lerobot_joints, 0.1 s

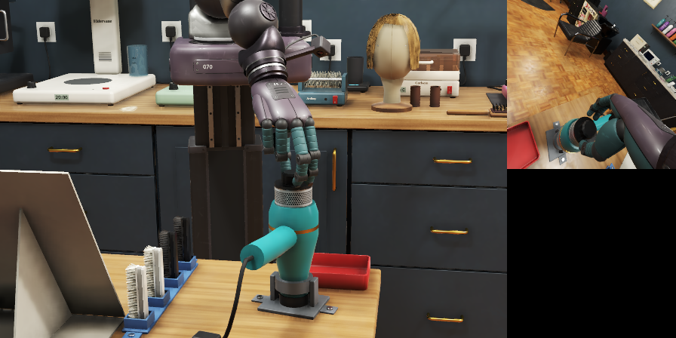R joints 13 46 24 106 45 -7 -65, 581 95 212, -1 1 -100, 95 30 0, 47, tips 15 16 124, 24 78 126, 6 78 125, -10 40 66, -22 39 59. Torso joints 849. Base. Camera 1663 -15 497, -97 4 -25, 5 100 -2
{"j1.pos": 13.0, "j2.pos": 45.8, "j3.pos": 23.7, "j4.pos": 105.9, "j5.pos": 45.4, "j6.pos": -6.8, "j7.pos": -65.5, "grip.pos": 49, "thumb_x.pos": 14.8, "thumb_y.pos": 15.8, "thumb_z.pos": 124.2, "index_x.pos": 24.1, "index_y.pos": 77.7, "index_z.pos": 125.7, "middle_x.pos": 5.8, "middle_y.pos": 77.7, "middle_z.pos": 125.1, "ring_x.pos": -10.1, "ring_y.pos": 40.4, "ring_z.pos": 65.7, "little_x.pos": -21.6, "little_y.pos": 38.9, "little_z.pos": 59.5, "t1.pos": 848.6, "forward.pos": 0.0, "left.pos": 0.0, "turn_left.pos": 0.0}

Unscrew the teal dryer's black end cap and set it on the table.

{"j1.pos": -3.6, "j2.pos": 43.8, "j3.pos": 13.9, "j4.pos": 105.8, "j5.pos": 80.4, "j6.pos": -24.9, "j7.pos": -61.5, "grip.pos": 49, "thumb_x.pos": 14.7, "thumb_y.pos": 15.9, "thumb_z.pos": 124.2, "index_x.pos": 24.1, "index_y.pos": 77.6, "index_z.pos": 125.7, "middle_x.pos": 5.8, "middle_y.pos": 78.0, "middle_z.pos": 125.1, "ring_x.pos": -10.2, "ring_y.pos": 40.8, "ring_z.pos": 65.0, "little_x.pos": -21.3, "little_y.pos": 38.8, "little_z.pos": 59.5, "t1.pos": 848.7, "forward.pos": -0.1, "left.pos": -0.1, "turn_left.pos": 0.0}
